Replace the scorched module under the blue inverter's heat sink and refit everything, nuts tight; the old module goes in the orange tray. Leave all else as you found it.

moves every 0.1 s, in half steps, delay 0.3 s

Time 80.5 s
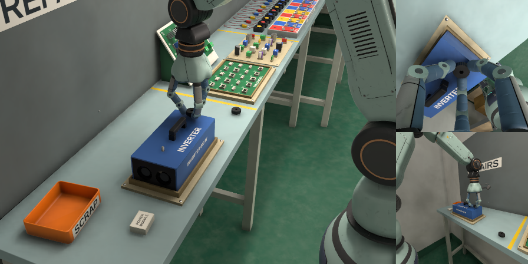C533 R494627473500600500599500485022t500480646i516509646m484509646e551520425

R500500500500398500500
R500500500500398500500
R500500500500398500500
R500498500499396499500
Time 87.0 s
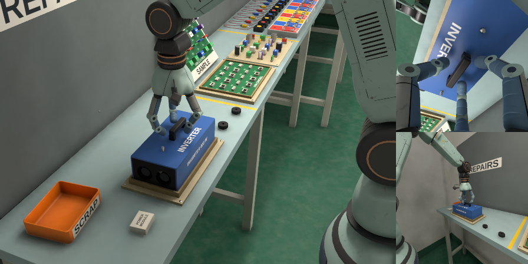C533 R484625453500600500408500539046t500469646i527515646m473515646e551519420

Ri490494500m510495500
Rt500511500i490494500m510494500
Rt500508500i492495500m508495500
Rt500504499i494497498m506496498
Rt500508496i489493493m511493493
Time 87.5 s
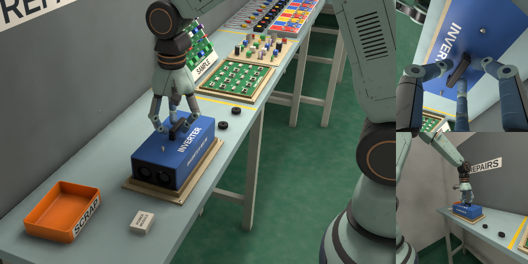C533 R484625453500600500408500539030t500478646i520512647m480512647e551519420

Rt500514492i483489488m517489488
Ri486489490
Rt500516492i489489493m511489493
Rt500517491i493489495m506489495
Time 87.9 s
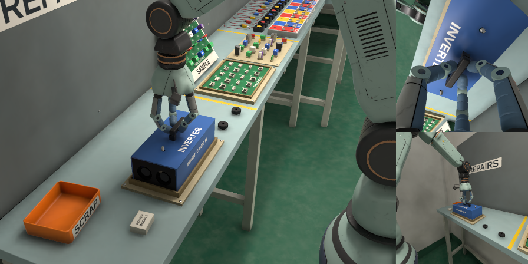C533 R484625453500600500408500539017t500483646i513509646m487509646e551519420

Ri494488495
Rt500516492m506488495
R500498500
R500488500i495487494m505487494
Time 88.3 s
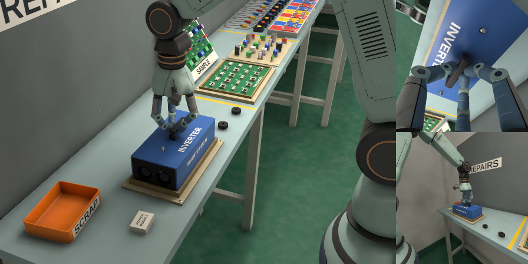C533 R484626453500600500408500539009t500483646i507508643m493508643e551519420

R500474500
R494462503i496487495m504487495
R485458508
R457468518t500516492i489491492m511491492
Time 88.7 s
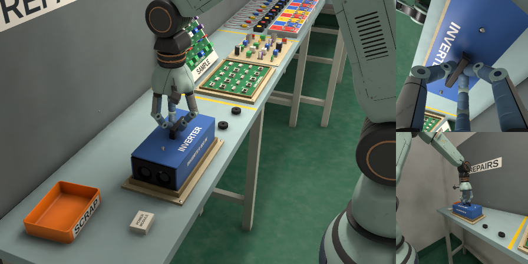C533 R484624453500600500408500539009t500483646i507507643m493507643e551519420

R428482529
R410494537
R408500539
R408502539
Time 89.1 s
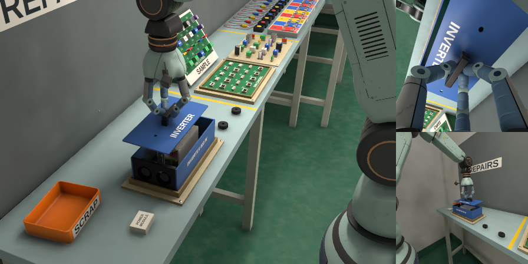C533 R478616456500600500408500539009t500482646i507507643m494507643e551519420

R411506538
R431534529
R454566518
R479586508
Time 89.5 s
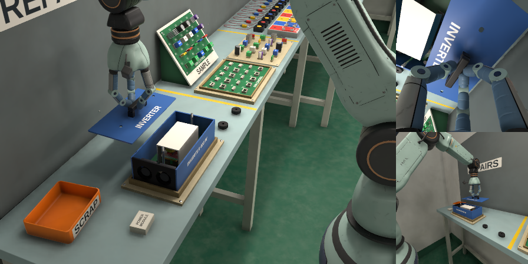C533 R458616464501600500408500539008t500482646i507507643m494507643e535529427

R494590503m509490493
R501580499
R501562499
R501542499
